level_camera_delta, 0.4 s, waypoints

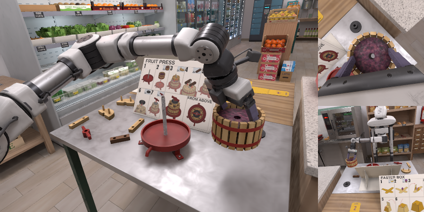R 202 251 453, 44 87 22, 44 1 -90, 97. Camera 449, -3 43 90, 100 7 0

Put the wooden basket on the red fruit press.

R430443547501493500513
